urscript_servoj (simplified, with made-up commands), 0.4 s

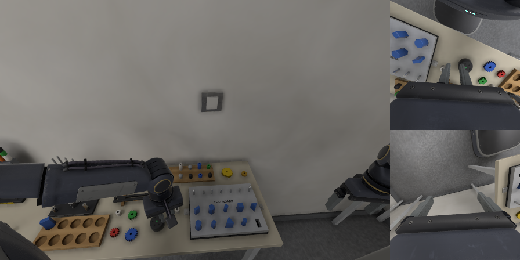R joints 20 1 -30 97 -13 67 -35, 268 -527 153, 0 0 -100, 19 98 0, 110. L joints 3 25 45 120 -37 62 80, 322 61 99, 0 -1 -100, -27 96 -1, 22. Torso joints 411. Base. Camera 58 -9 659, 79 -7 -60, -9 -100 0
right: servoj([0.3491, 0.0227, -0.5199, 1.6906, -0.2275, 1.1713, -0.6107])
right: rq_move(0)
left: servoj([0.0604, 0.4345, 0.7930, 2.0944, -0.6454, 1.0784, 1.4010])
left: rq_move(205)
set_torso([0.411])
set_base([0.000, 0.000, 0.0000])

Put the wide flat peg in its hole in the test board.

right: servoj([0.3484, 0.0223, -0.5193, 1.6911, -0.2289, 1.1703, -0.6089])
left: servoj([0.4968, 0.2063, 0.8137, 2.1576, -0.5707, 1.0350, 0.5636])
set_base([0.000, 0.000, -0.0001])
